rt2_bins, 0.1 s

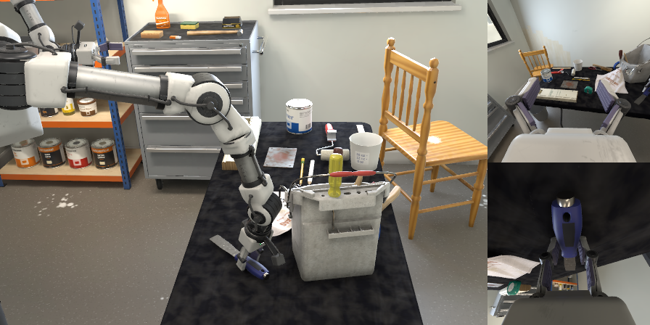R 506 -390 18, -1 35 -94, -100 0 1, 33. L 531 268 456, 84 -54 -7, -54 -83 -16, 96. Camera -147 -1257 890, 53 71 -47, 78 -62 -4

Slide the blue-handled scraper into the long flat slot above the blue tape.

0 128 128 136 128 128 128 252 128 128 128 128 128 128 0
